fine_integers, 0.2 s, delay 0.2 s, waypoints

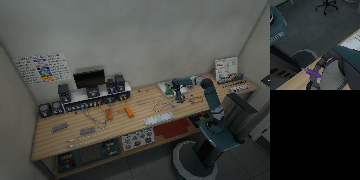R 140 -374 159, -71 27 -65, 66 57 -49, 1, tips 18 34 106, 19 56 108, 6 45 63. Base. Camera 1053 506 1282, -27 -71 -66, -94 33 3
13993,-37439,15937,-11573,-19645,1774,63,1789,3449,10592,1864,5558,10759,630,4467,6264,0,0,0

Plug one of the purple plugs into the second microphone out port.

13127,-37737,18715,-15331,-16338,2566,0,1879,4001,10345,1994,5001,10465,628,4472,6345,-73,0,-1
